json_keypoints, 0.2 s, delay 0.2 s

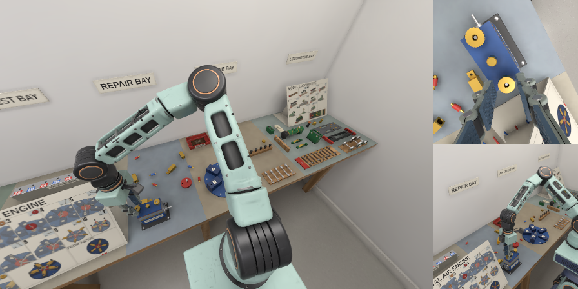R 328 313 138, 0 0 -100, -96 28 0, 31. Base. Camera -5 104 714, 65 -27 -71, -38 -92 0
{"arm": {"points": [328.0, 312.2, 257.6, 352.2, 305.6, 137.5, 302.8, 319.9, 137.7]}, "base": [0.0, 0.0, 0.000]}

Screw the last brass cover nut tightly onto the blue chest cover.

{"arm": {"points": [327.4, 312.1, 256.9, 338.5, 301.7, 136.8, 316.3, 324.0, 137.0]}, "base": [0.0, -0.1, 0.000]}
